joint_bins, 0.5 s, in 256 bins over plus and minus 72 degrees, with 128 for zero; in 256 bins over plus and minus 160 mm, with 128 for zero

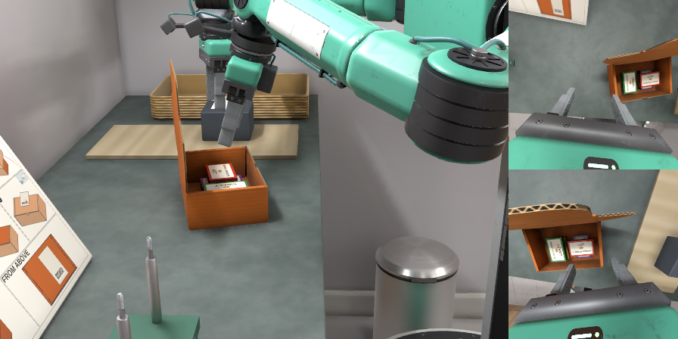R joints 91 38 -84 110 91 -93 66, 547 -135 186, 5 2 -100, 8 -100 -2, 70. L joints 87 46 -75 117 -98 89 -127, 558 162 216, 26 -14 -96, -30 -95 6, 69. Torso joints 610. Base. Camera 678 1111 518, -15 -92 -36, -98 17 -3

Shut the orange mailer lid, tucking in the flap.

130 151 137 133 123 146 66 162 114 128 128 122 110 92 85 161 119 128 128 128
